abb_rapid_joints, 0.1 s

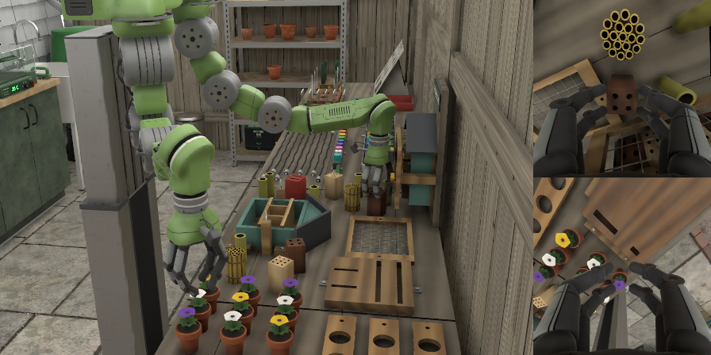R joints 61 -13 88 37 121 147 -165, 293 -573 208, 1 1 -100, -71 -70 -1, 20, tips 19 -18 147, 18 18 147, -18 18 146, -18 -18 147. L joints 4 23 29 47 138 123 19, 610 232 82, 0 0 -100, 42 91 0, 44, tips 18 30 147, 18 -30 147, -18 -30 146, -18 30 147. Torso joints 815. Base. Camera 609 -1493 771, -18 92 -35, 98 18 -3
T_ROB_R: MoveAbsJ [61.0,-13.0,88.1,37.1,121.4,146.8,-164.9], vmax, fine, tool0;
T_ROB_R: g_MoveTo 19.8;
T_ROB_R: Set_thumb [18.8,-18.1,146.8];
T_ROB_R: Set_index [18.4,17.7,146.5];
T_ROB_R: Set_middle [-18.4,17.8,146.5];
T_ROB_R: Set_ring [-18.4,-17.9,146.6];
T_ROB_L: MoveAbsJ [3.9,23.1,28.7,47.4,137.6,122.7,19.1], vmax, fine, tool0;
T_ROB_L: g_MoveTo 43.8;
T_ROB_L: Set_thumb [18.4,29.8,146.6];
T_ROB_L: Set_index [18.4,-30.0,146.7];
T_ROB_L: Set_middle [-18.4,-30.3,146.4];
T_ROB_L: Set_ring [-18.4,30.0,147.0];
Set_torso [814.8];
Set_base [0.0,0.0,0.0];

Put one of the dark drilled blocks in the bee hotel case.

T_ROB_R: g_MoveTo 20.1;
T_ROB_R: Set_thumb [18.8,-18.3,146.9];
T_ROB_R: Set_index [18.4,18.0,146.6];
T_ROB_R: Set_middle [-18.4,18.1,146.6];
T_ROB_R: Set_ring [-18.4,-18.4,146.6];
T_ROB_L: g_MoveTo 37.8;
T_ROB_L: Set_thumb [18.4,27.2,146.5];
T_ROB_L: Set_index [18.4,-24.2,145.3];
T_ROB_L: Set_middle [-18.4,-25.5,146.0];
T_ROB_L: Set_ring [-18.4,24.0,145.5];
Set_base [0.1,0.0,0.0];
